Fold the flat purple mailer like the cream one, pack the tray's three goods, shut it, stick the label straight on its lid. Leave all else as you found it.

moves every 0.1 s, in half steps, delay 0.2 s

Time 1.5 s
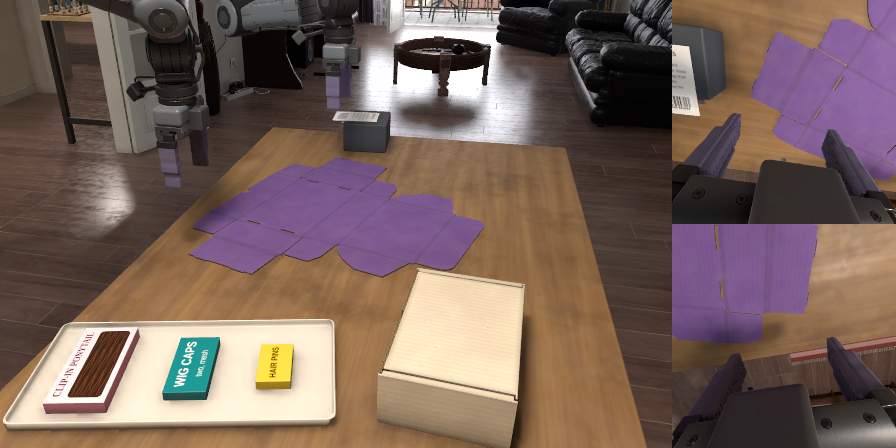C527 R436601499500600500477500403094e372503477 L503594588500600500477500403094e440556651

hold
R500494500 L500494500
R500480500e500480500 L500480500e500482500
R500464500e500464500 L500464500e500464500
R501458498e500458500 L501458498e500456500
R500462500e500462500 L500462500e500458500
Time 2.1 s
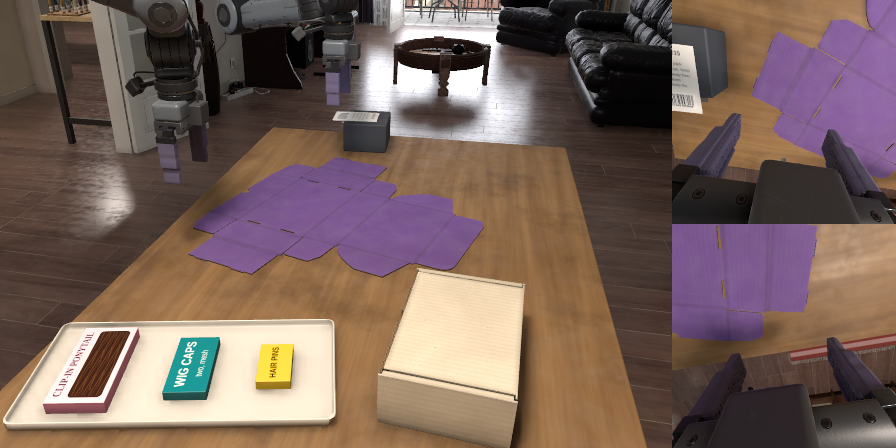C527 R436597500500600500477500403094e372498477 L503590588500600500477500403094e440552651

R500472500e500470502 L500472500e498466500
R500488500 L500488500
hold
L498500500
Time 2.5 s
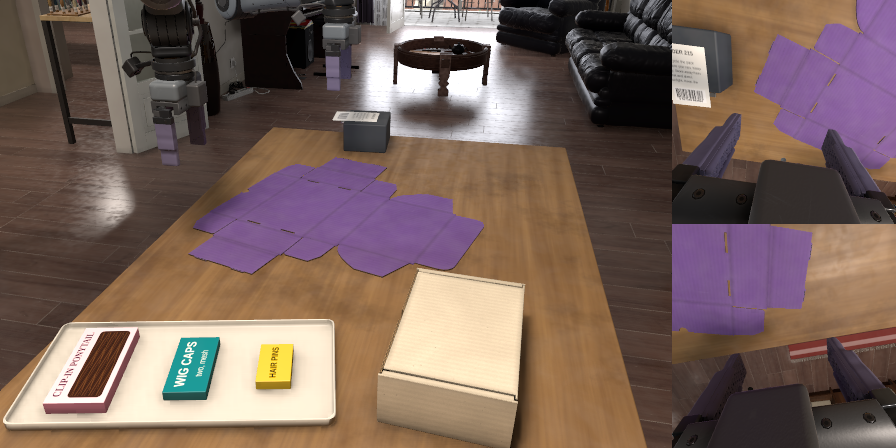C527 R436591499500600500477500403094e372492477 L503584588500600500477500403094e440545651

hold
hold
B501500500
B506498497
B514494493
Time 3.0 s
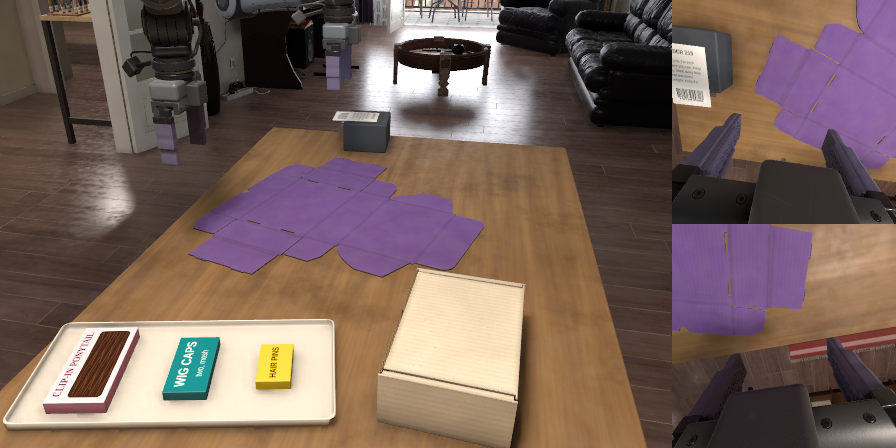C527 R436591499500600500477500403094e373492477 L503584588500600500477500403094e440545651

B524489488
B534485483
B542482479
B549479476
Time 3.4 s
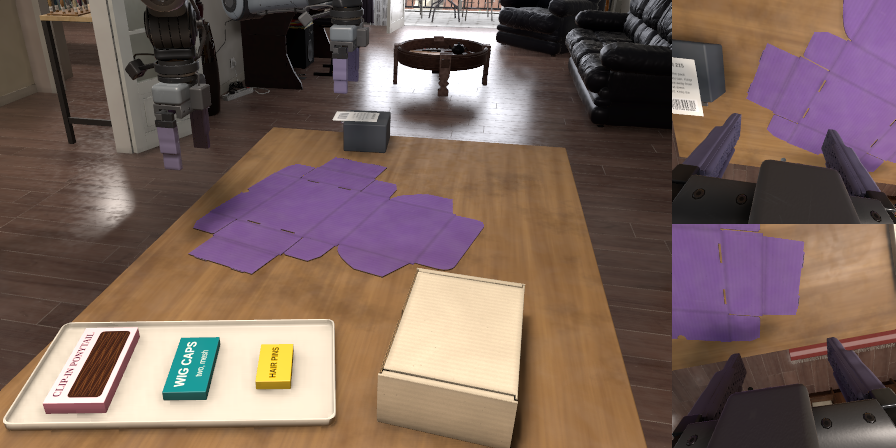C527 R440591492500600500473500404094e376492472 L510584578500600500474500404094e450545643

B554477474
B557475472
B560473471
B561473470
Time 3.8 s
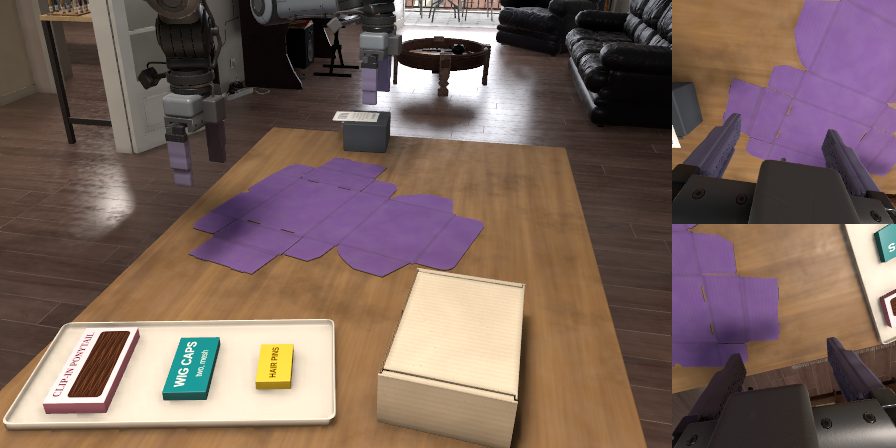C527 R450591473500600500466500406094e384492458 L527584554501600500466500406094e471545623

B560474470
B557475471
B553476474
B548479476
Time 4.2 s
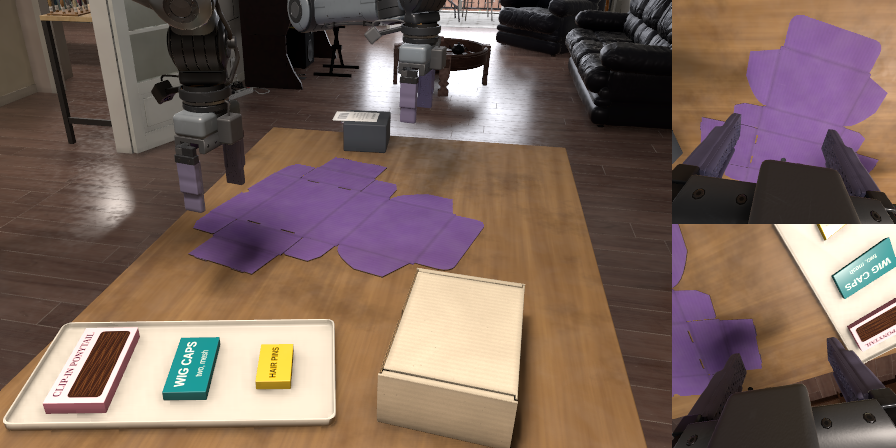C527 R459591450500600500457500409094e392492441 L543584524500600500458500409094e494545598

B541482479
B534486483
B525489488
B515493493
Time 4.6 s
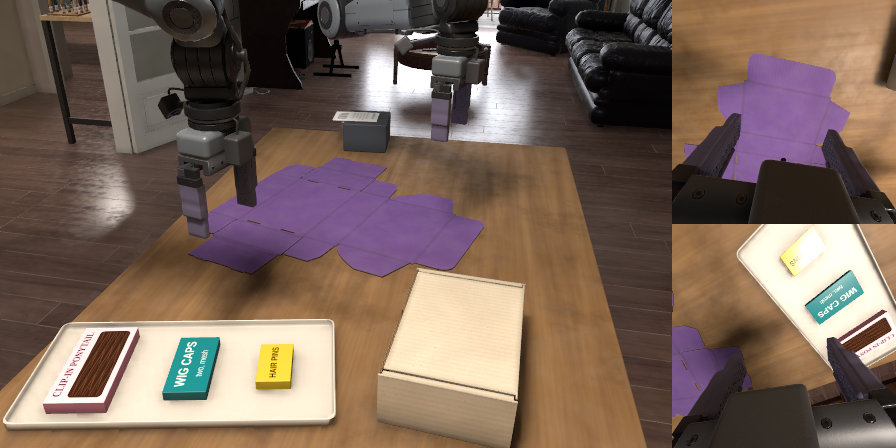C527 R464591433500600500452500412094e397492429 L553584501500600500452500412094e509545579

B506497497
hold
hold
hold
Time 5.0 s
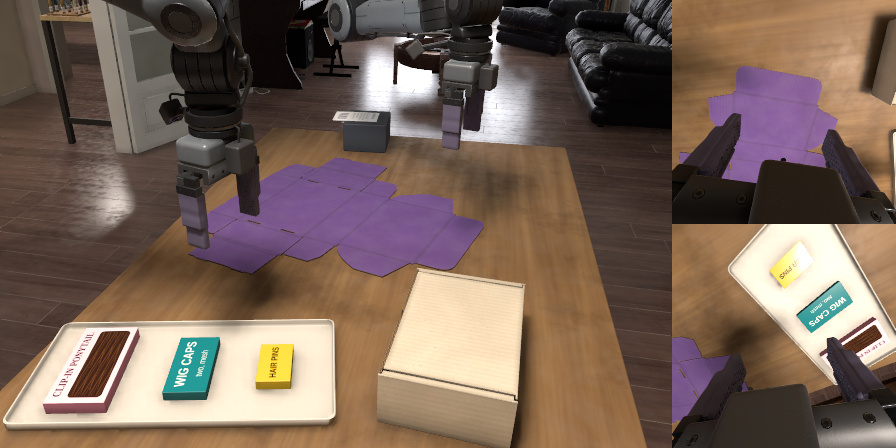C527 R465591430500600500451500413094e398492426 L554584497500600500451500413094e511545575

hold
L487518507497500495497
L475536514493500489493
L460556524492500481500
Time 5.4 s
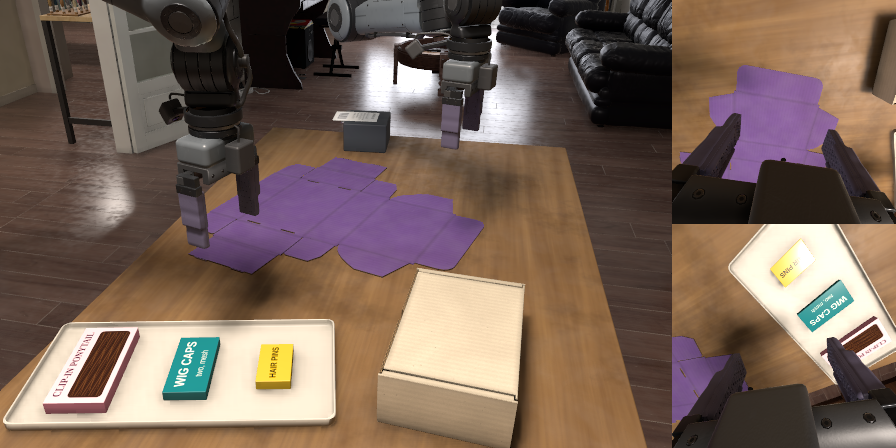C527 R465591430500600500451500413094e398492426 L553585497502600499451500413094e511546576

L452566524489500478488
L447572527486500477500
L445572527486500477495
L445572527487500478500
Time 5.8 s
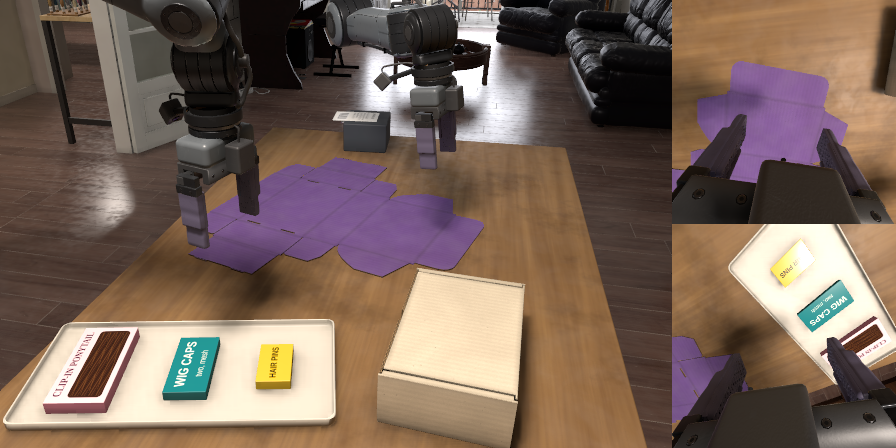C527 R465591430500600500451500413094e398492426 L543599502518598491451501413082e511551594

L446570525485500479496
L446570525484500477500
L447570527487500478497
L454558523490500482500
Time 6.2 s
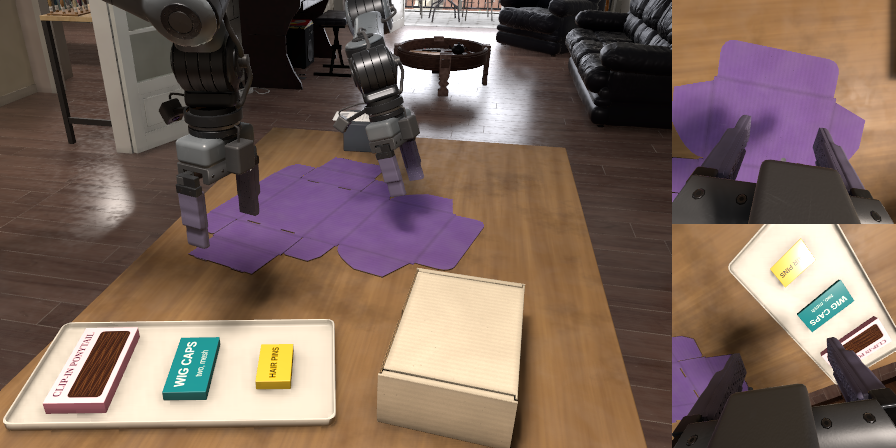C527 R465591430500600500451500413094e398492426 L531614508534592481451500413073e524548606

L465542518493500487500
L482522510
L493508504500502498500
hold
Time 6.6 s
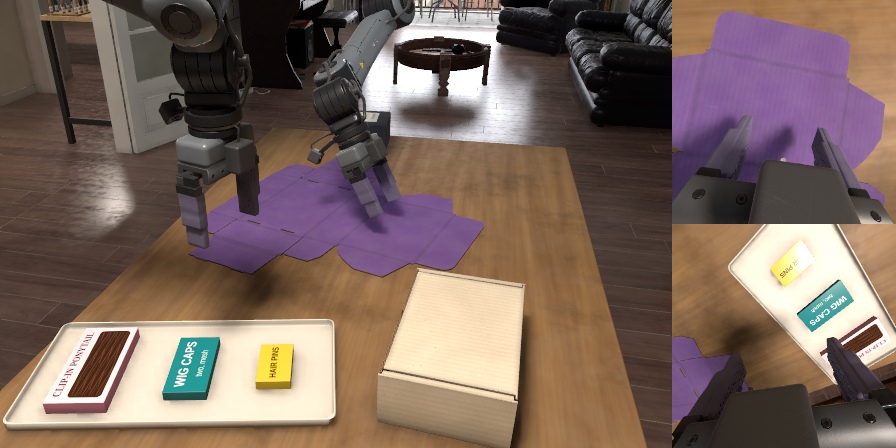C527 R465591430500600500451500413094e398492426 L524624512544587476452500412070e531545603

hold
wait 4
L498500500
hold
L500500500
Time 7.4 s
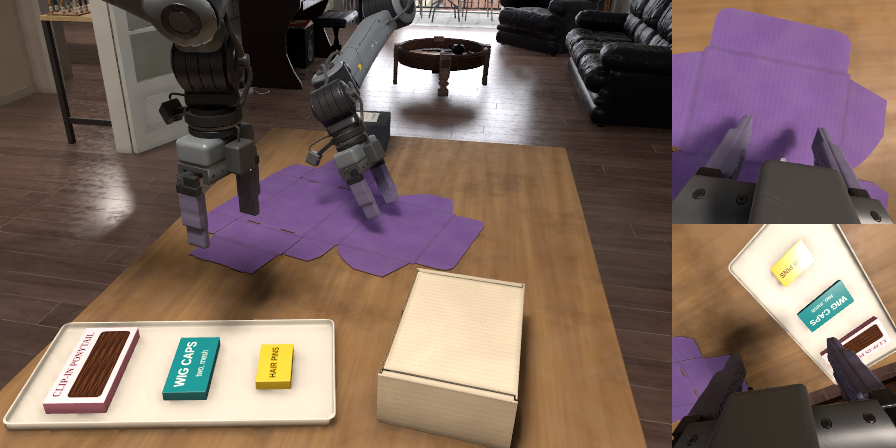C527 R465591430500600500451500413094e398492426 L524624512544587475451500413070e531545603

hold
R502500500
R505504497500498498500
R515510494499496496500
R524514490499494494500
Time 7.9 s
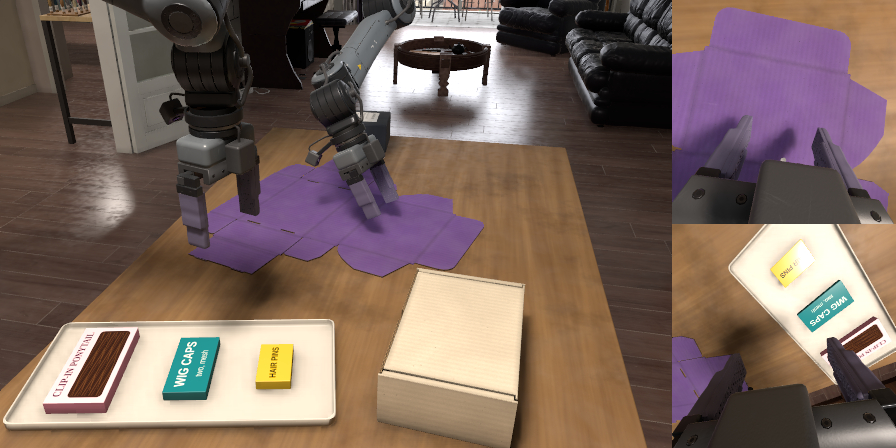C527 R465591429500600500451500413094e398493426 L524624512544587475451500413070e531545603

R538520485496492493500
R547524483495488489500
R555530481493484487500e514552517
R561534480493482489500e522562522
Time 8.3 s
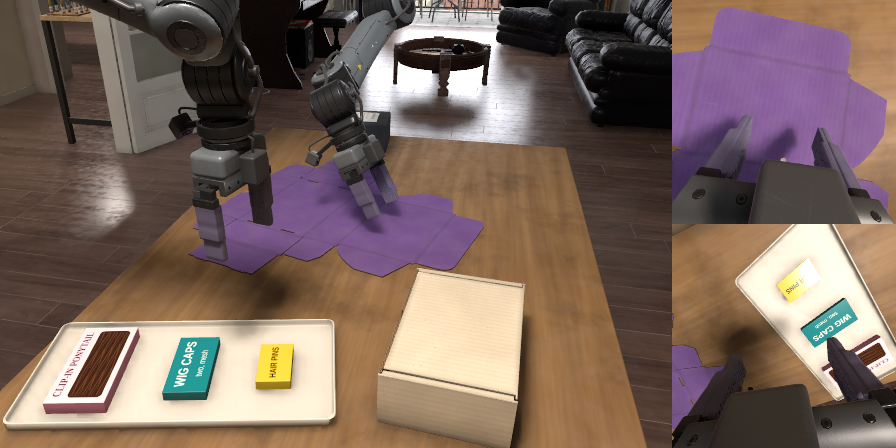C527 R473595427507600498457501410094e400500428 L524624512544587475451500413070e531545603

R571538479491482490500e530568524
R576542482489480490500e537568526
R579546488490476492500e544570531
R583548495490474494500e555570534
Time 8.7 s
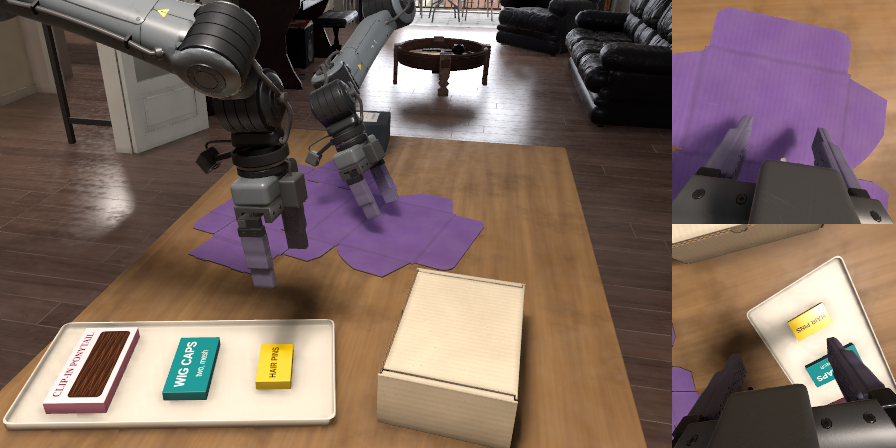C527 R488604422515599493470498404094e407514433 L524624512544586475451500413070e531545603

R587550504491472496500e563570541
R590550516489468498500e572566545
R593550528490466502500e581560547
R594548542493464506500e588554551
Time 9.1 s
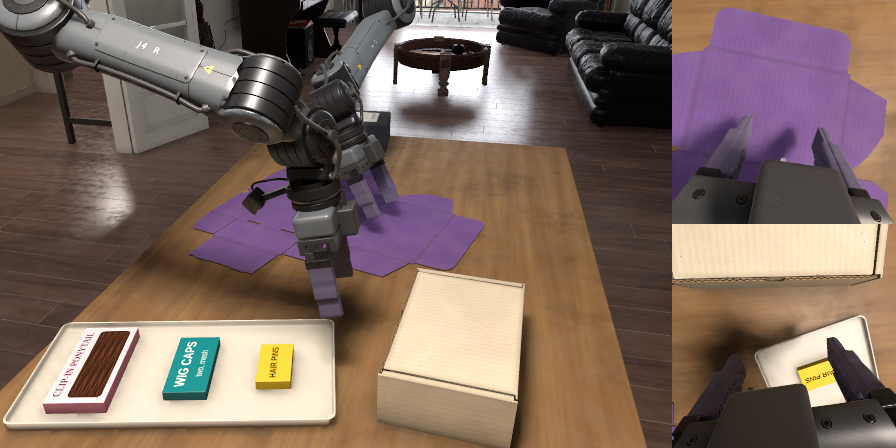C527 R507615423519598491492492401094e421529442 L524624512544586475451500413070e531545603

R595542554494462508500e593546554
R594536566496458509500e593536556
R590532577496456511500e594526558
R586524587498454511500e592518559
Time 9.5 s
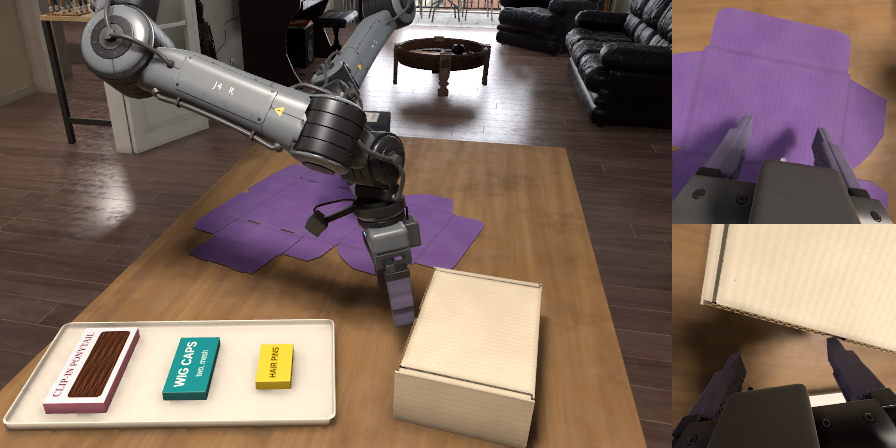C527 R528624434516598492522489403094e441539453 L524624512544586475451500413070e531545603

R581516592501454512500e589508557
R573508594501454512500e586500558
R566502596501454512500e577494556
R556498592503456512500e570490551
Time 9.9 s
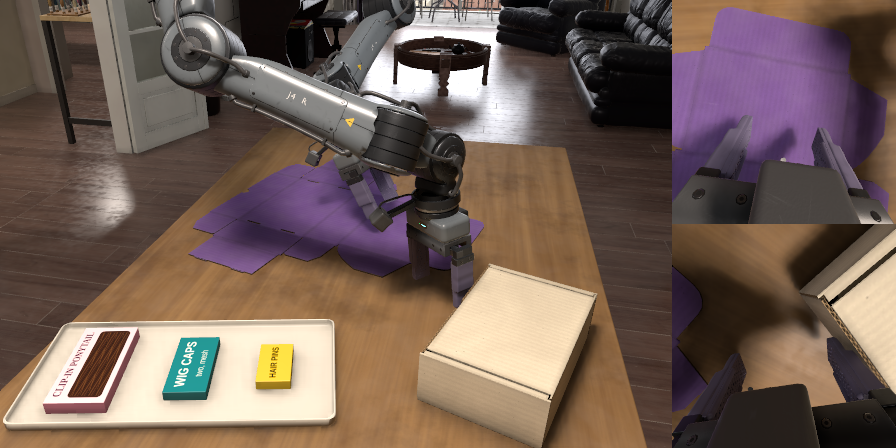C527 R546628454509600497555492417094e462541466 L524624512544586475451500413070e531545603

R549492585502460510500e562488547
R539488577502464510500e553486541
R530488567502468508500e544486537
R523490554501474506500e534488529
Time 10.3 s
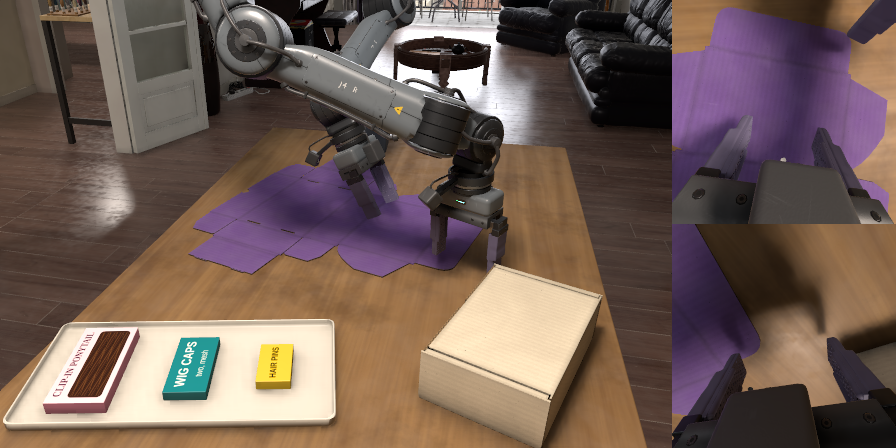C527 R557627473501600500578499437094e476539477 L524624512544586475451500413070e531545603

R518490541501480504500e526488523
R510494526501488504500e516492517
R506496515502494501500
hold
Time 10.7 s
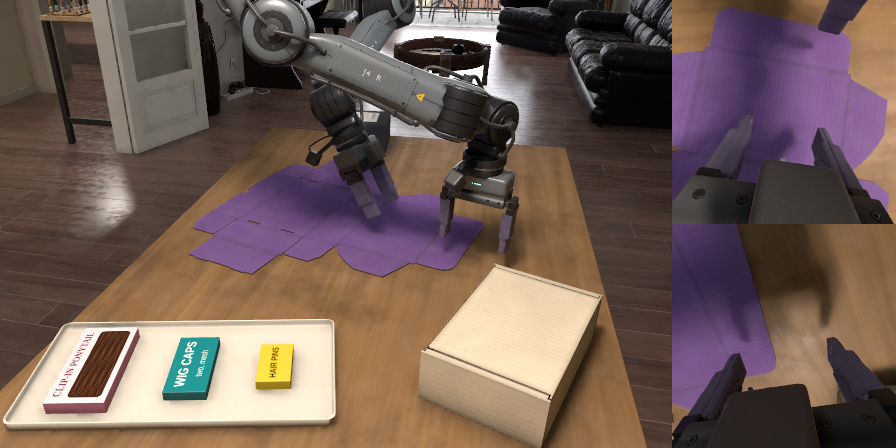C527 R561625483497600501587503450094e482536482 L524624512544587475451500413070e531545603

R500500500500500500500
hold
hold
R499484488501508498500
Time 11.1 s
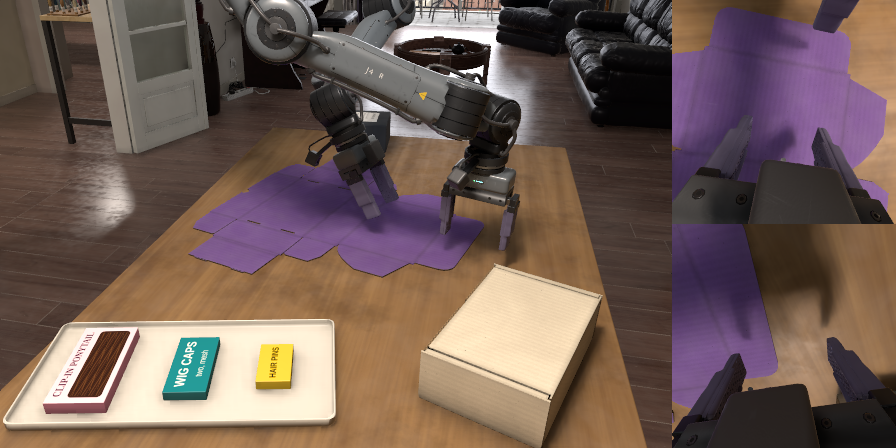C527 R561625483497600502587504451094e482536482 L524624512544587475451500413070e530545603

R496468474503516493500
R493454463506522490500
R491446455507526488500
R495446446507530488500
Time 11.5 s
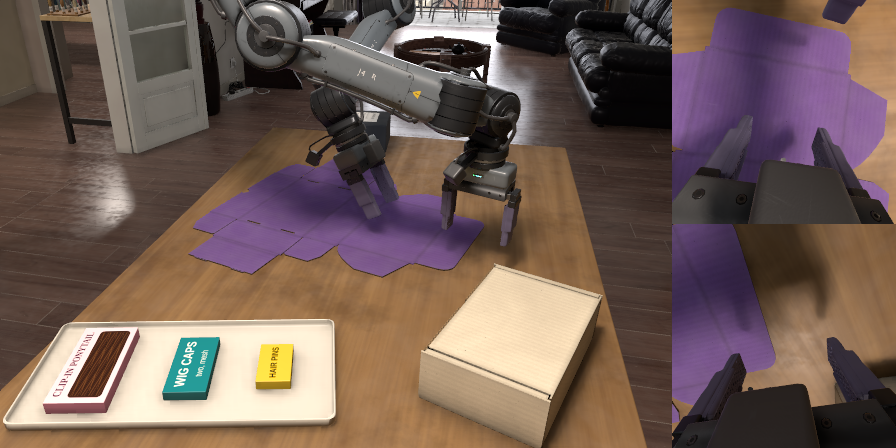C527 R560618478502600504582501442094e477540481 L524624512544587475451500413070e531545603

R496454439505530488500
R498470431505530488500
R500486422507530488500
R503496417507530488500
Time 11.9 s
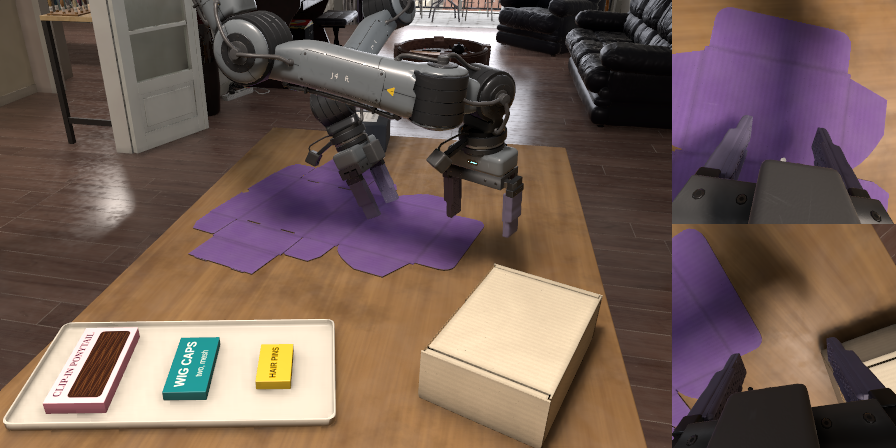C527 R559608465513599508567497425094e471543481 L524624512544587475451500413070e530545603

R505498415507530486500
R505500415507530486500
R504500413505530486500
R506500412505532488500
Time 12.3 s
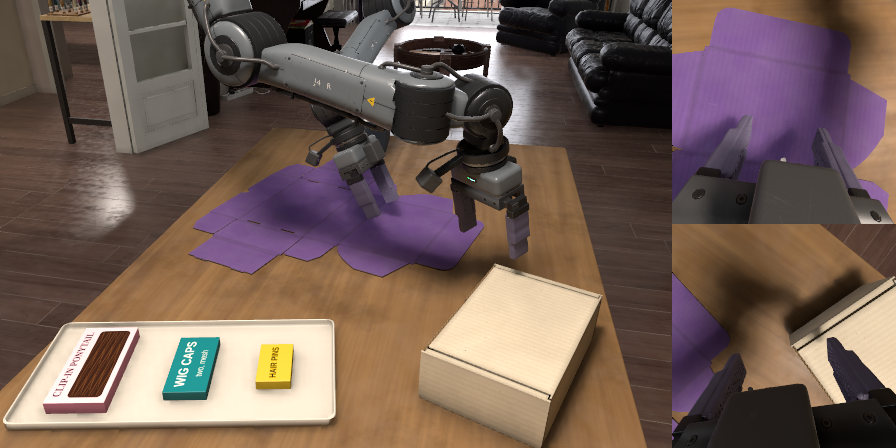C527 R560608447524597509547497412094e469542475 L524624512544587475451500413070e531545603

R504500413507532488500
R504500413507530486500
R505504415505528486500
R503514427504526489500
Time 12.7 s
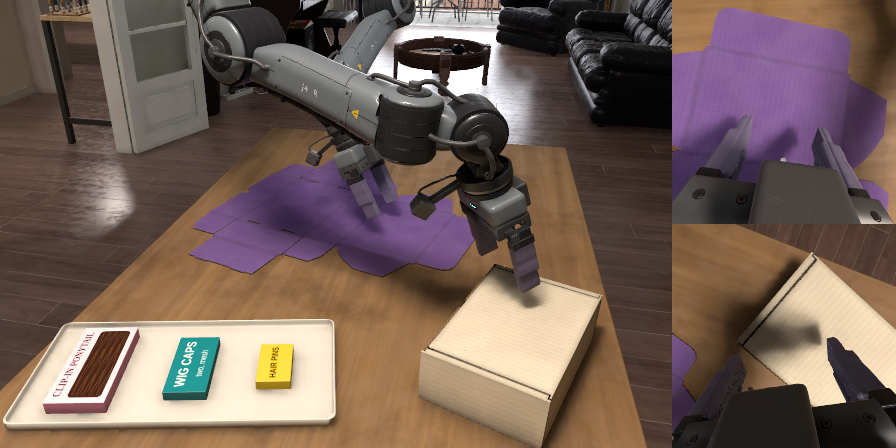C527 R561608427535593507525498403094e470539468 L524624512544586475451500413070e531545603

R503526442504520491500
R500530467503512495500
R499526488
R499520502
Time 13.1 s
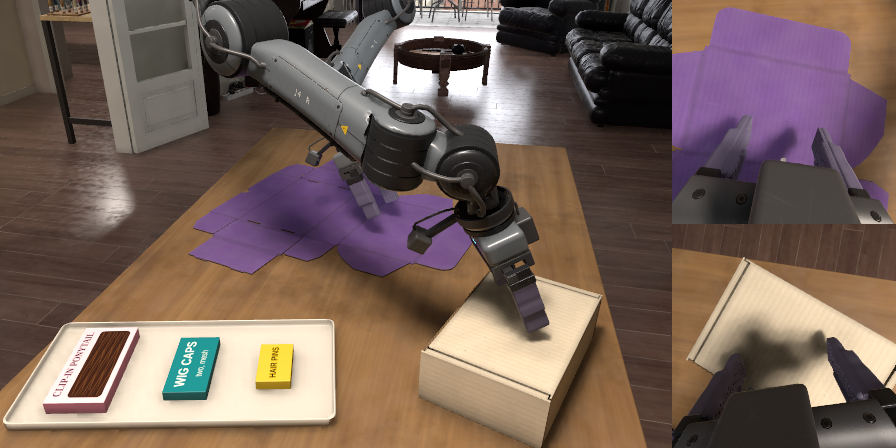C527 R562613415542591504510500401094e472534461 L524624512544586475451500413070e531545603

R497514505
hold
hold
R499504502
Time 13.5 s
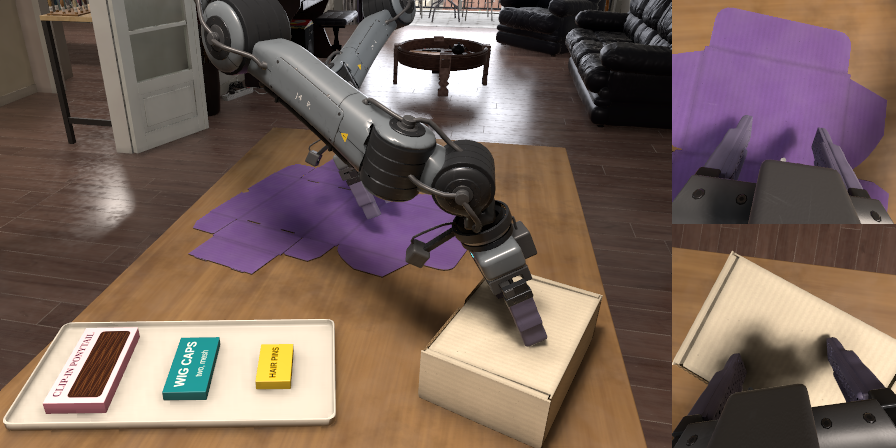C527 R561616415542591504510500400094e472534461 L524624512544586475451500413070e531545603

hold
R497504503
R490504500500496500500
R479504499500490502500
R469504497502486501500
R464504496502482501500
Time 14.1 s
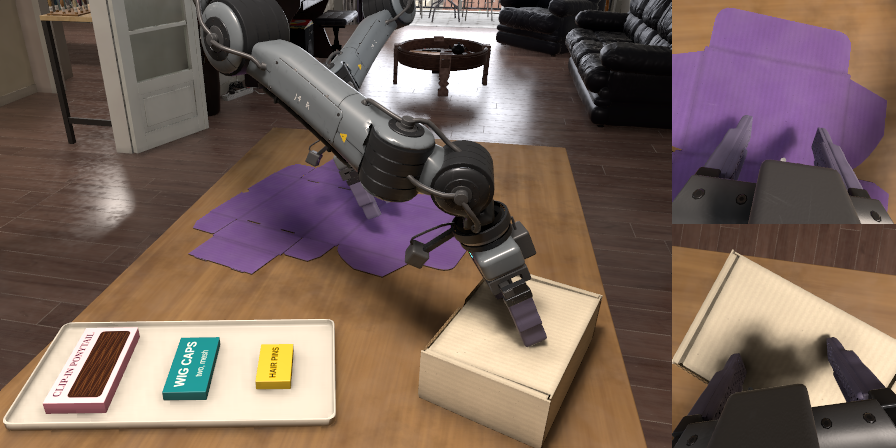C527 R560616415542590504512499401094e471535461 L524624512544587475451500413070e531545603

R460504495502482501500
R460504495502482501500
R458504496500482502500
R458504496500482502500
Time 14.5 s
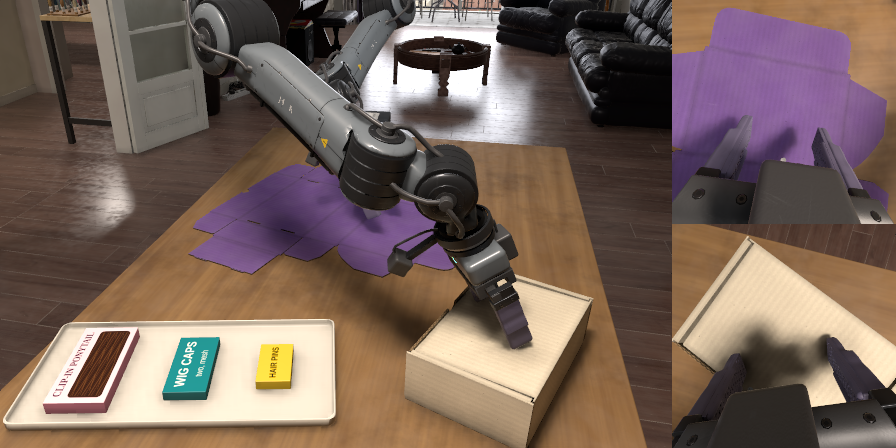C527 R553616413541591510525499403094e467535458 L524624512544587475451500413070e531545603

R460504495502480501500
R462504495502482501500
R466504496502486501500
R473506498502488501500
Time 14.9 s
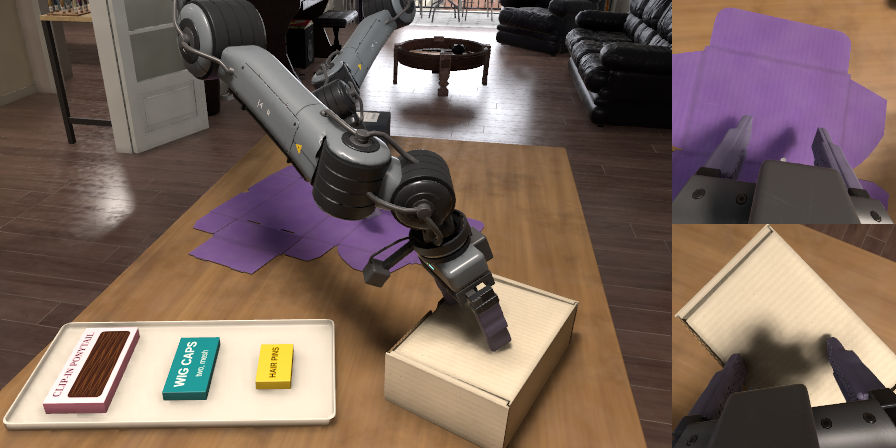C527 R545616412539591515538499408094e464534454 L524624512544587475451500413070e531545603

R484504500
hold
hold
hold
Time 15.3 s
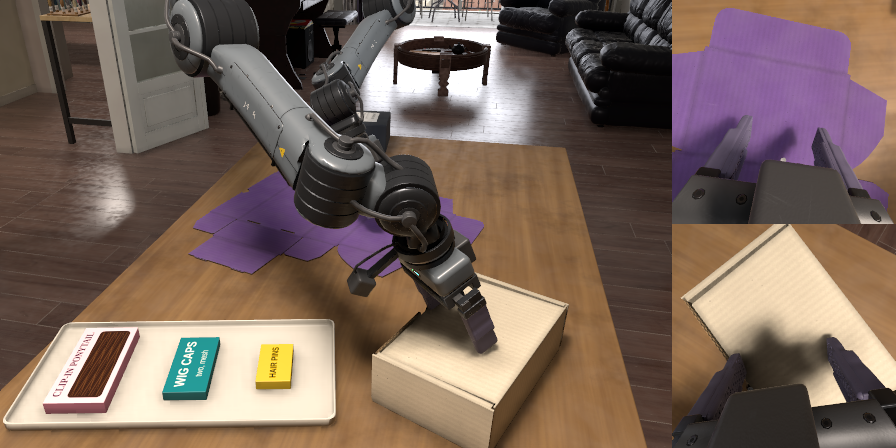C527 R541616411538590518545499411094e462533453 L524624512544586475451500413070e531545603

R488506501
R478506501
R472506503
R474504502
R484496502
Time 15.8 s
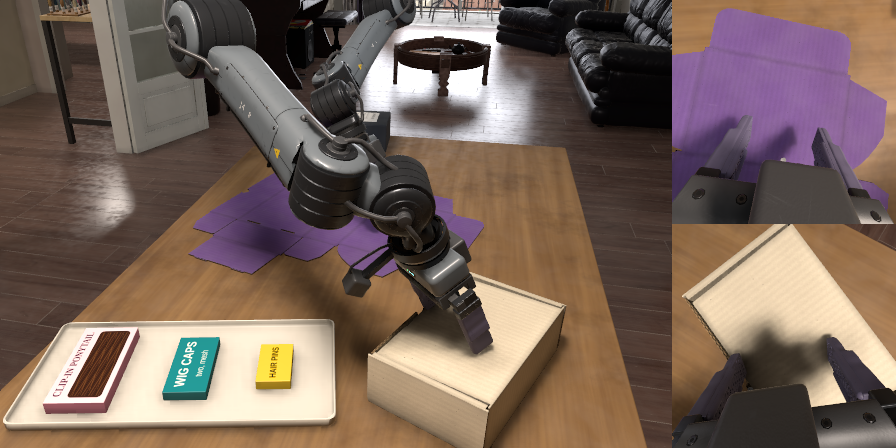C527 R539616411538591518545499411094e460535453 L524624512544586475451500413070e531545603

R492484502
R500462500e502506508
R502450500
R500466500
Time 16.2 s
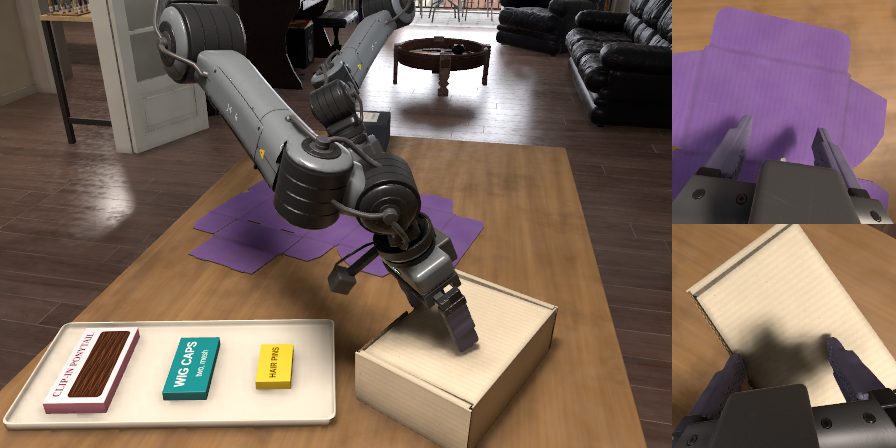C527 R536613411538591518544500410094e459536454 L524624512544587475451500413070e531545603

hold
hold
hold
R507500523499494502491
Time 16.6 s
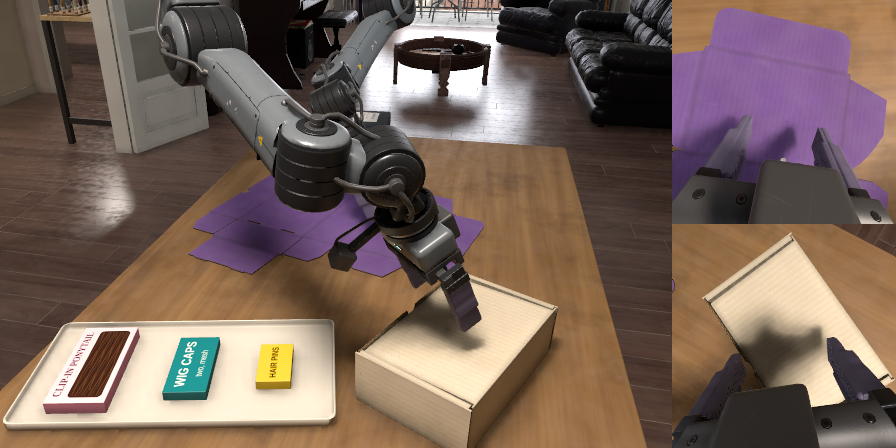C527 R536607411538591519544500410094e459536455 L524624512544587475451500413070e531546603

R517500547495490505475
R526502574492486508500
R529502588490482511460
R532502593491480512500
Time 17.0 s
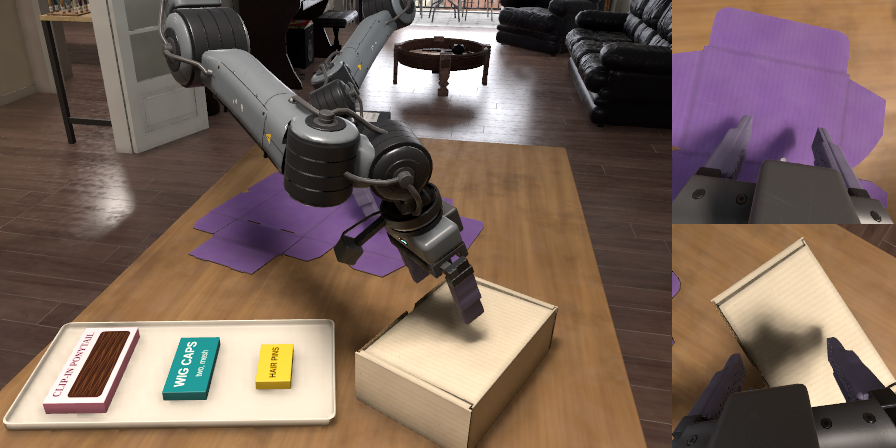C527 R538607418534592518549499413087e460539460 L524624512544587475451500413070e531546603

R532500593493480512472
R533500595493480512500
R533502595491480512483e525506544
R532504593491480512500e524504542
